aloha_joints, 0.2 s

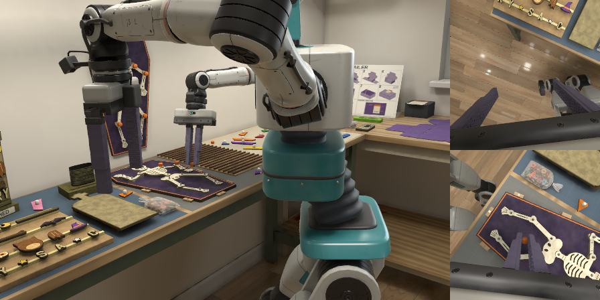R joints 77 69 -80 120 96 -74 -34, 390 -219 80, 4 33 -94, 99 -12 -1, 15. L joints -13 117 27 114 119 -90 34, 360 362 237, 0 0 -100, 0 -100 0, 128. Torso joints 323. Base. Camera 31 1057 478, 19 -95 -27, -98 -18 -4
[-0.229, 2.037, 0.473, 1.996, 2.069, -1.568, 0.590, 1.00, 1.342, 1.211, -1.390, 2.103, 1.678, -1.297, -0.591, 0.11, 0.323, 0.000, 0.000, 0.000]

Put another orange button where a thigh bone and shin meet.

[-0.227, 2.037, 0.474, 1.996, 2.071, -1.569, 0.590, 1.00, 1.327, 1.057, -1.424, 2.045, 1.596, -1.257, -0.496, 0.00, 0.323, 0.000, 0.000, 0.000]
